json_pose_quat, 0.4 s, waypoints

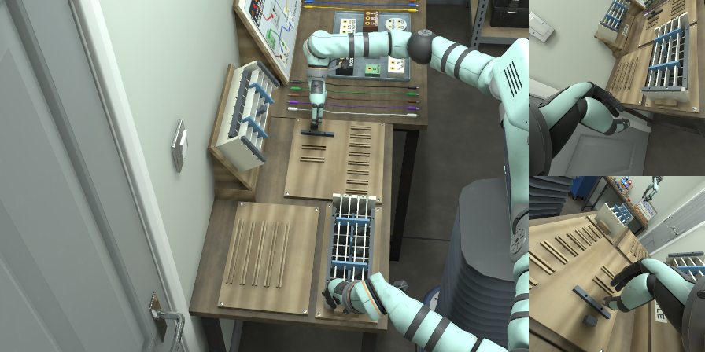R 587 -327 76, 0 6 -100, 4 100 6, 21, tips 13 22 105, 17 56 105, 4 56 105. L 480 347 188, 0 0 -100, -77 64 0, 14, tips 13 -26 104, 18 -53 106, 3 -53 106. Base. Camera 462 1104 1523, 13 -63 -76, -99 -14 -6
{"right": {"position": [0.587, -0.327, 0.076], "rotation": [0.002, 0.019, 0.999, 0.031], "gripper": 0.021, "thumb": [0.013, 0.022, 0.105], "index": [0.017, 0.056, 0.105], "middle": [0.004, 0.056, 0.105]}, "left": {"position": [0.480, 0.347, 0.188], "rotation": [0.001, 0.423, -0.906, 0.002], "gripper": 0.014, "thumb": [0.013, -0.026, 0.104], "index": [0.018, -0.053, 0.106], "middle": [0.003, -0.053, 0.106]}, "base": [0.000, 0.000, 0.000]}

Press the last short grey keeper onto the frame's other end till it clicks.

{"right": {"position": [0.589, -0.330, 0.032], "rotation": [0.002, 0.019, 0.999, 0.026]}, "left": {"index": [0.018, -0.053, 0.105], "middle": [0.003, -0.052, 0.105]}}
